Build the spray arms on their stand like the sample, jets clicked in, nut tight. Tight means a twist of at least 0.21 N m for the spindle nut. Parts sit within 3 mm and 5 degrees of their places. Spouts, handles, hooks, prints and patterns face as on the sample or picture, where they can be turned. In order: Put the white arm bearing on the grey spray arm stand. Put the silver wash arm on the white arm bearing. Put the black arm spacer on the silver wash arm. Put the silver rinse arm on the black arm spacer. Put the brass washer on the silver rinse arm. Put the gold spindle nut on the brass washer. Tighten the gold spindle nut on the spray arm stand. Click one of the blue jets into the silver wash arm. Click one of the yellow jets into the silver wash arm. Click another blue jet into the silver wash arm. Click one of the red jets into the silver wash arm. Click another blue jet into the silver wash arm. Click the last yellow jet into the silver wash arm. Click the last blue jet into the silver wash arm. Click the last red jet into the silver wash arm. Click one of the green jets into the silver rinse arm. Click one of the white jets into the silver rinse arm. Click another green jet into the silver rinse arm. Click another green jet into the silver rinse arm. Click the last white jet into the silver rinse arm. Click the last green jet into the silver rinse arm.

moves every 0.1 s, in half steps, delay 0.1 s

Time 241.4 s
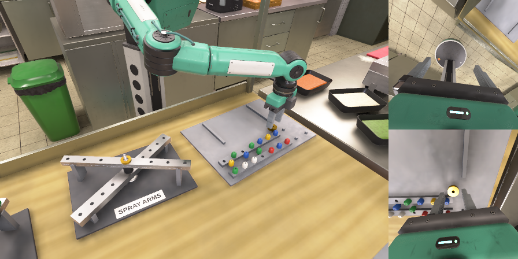C541 R570632409500600500574500567043e477563403 L534553505500600499444500417110e596506574

R500516502
hold
hold
R498496504498500500460
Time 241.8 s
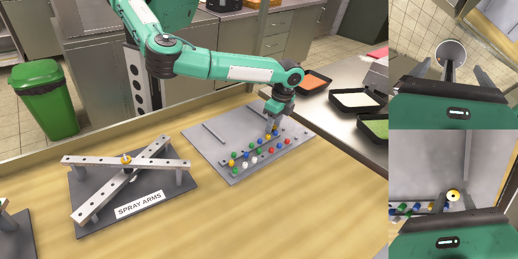C541 R570635409500600500574500568043e478565404 L534553505500600499444500417110e596506574

R498498502498500500460
R498498502500500500469
hold
hold
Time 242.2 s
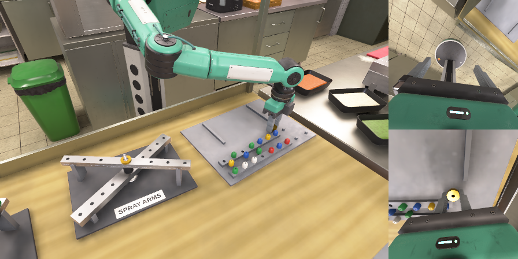C541 R570635409500600500574500568029e478564404 L534553505500600499444500417110e596506574

hold
R500474502
R498454502
R490450499e493470489
R476460494e485476487
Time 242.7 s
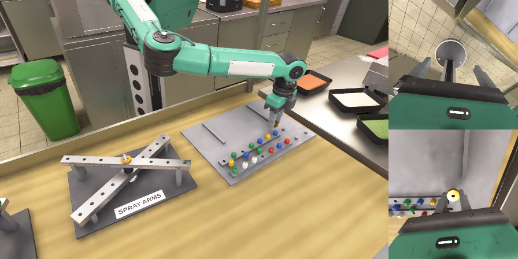C541 R569628409500600500574500568029e476560402 L534553505500600499444500417110e596506574

R454466480
R429472469
R411474462
R405474459
